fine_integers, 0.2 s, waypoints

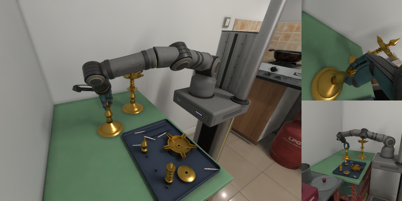R 571 -83 136, 1 -1 -100, -53 -85 1, 18, tips 13 23 104, 17 54 106, 4 52 106. Base. Camera 664 483 467, -44 -76 -48, -88 48 4
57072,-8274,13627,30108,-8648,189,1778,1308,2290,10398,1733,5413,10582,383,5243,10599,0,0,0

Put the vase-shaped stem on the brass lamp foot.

57013,-8142,13612,30011,-9195,7,269,1451,3420,10136,1675,4353,10265,339,4659,10292,0,-18,-2
